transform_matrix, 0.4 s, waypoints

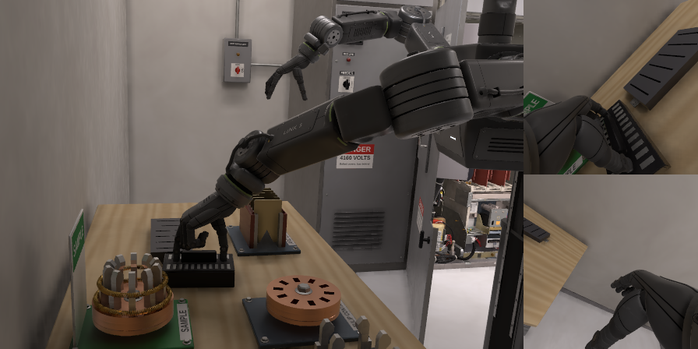R 466 -325 1130, 0 0 -100, 100 0 0, 81, tips 13 -10 103, 18 89 104, 3 90 105, -11 90 102, -24 88 86. L 593 265 893, 0 0 -100, -98 -18 0, 46, tips 12 0 105, 13 -79 106, 6 -37 62, -8 -33 56, -18 -33 50. Base. Camera 451 1049 1220, 5 -97 -22, -100 -6 4
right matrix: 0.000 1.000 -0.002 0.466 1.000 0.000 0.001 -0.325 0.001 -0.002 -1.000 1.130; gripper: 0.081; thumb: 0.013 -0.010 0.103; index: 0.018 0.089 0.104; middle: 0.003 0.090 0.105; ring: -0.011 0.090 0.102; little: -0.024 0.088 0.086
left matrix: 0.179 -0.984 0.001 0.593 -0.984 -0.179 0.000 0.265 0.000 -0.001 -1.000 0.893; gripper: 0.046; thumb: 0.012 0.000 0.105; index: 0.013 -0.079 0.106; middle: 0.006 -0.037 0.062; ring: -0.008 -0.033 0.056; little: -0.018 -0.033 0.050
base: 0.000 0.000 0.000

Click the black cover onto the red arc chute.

right matrix: 0.000 1.000 -0.001 0.466 1.000 0.000 0.000 -0.325 0.000 -0.001 -1.000 1.130
left matrix: 0.169 -0.986 0.002 0.593 -0.986 -0.169 0.000 0.264 0.000 -0.002 -1.000 0.894; gripper: 0.022; thumb: 0.013 -0.017 0.105; index: 0.014 -0.063 0.106; middle: 0.006 -0.037 0.058; ring: -0.008 -0.033 0.053; little: -0.017 -0.034 0.048
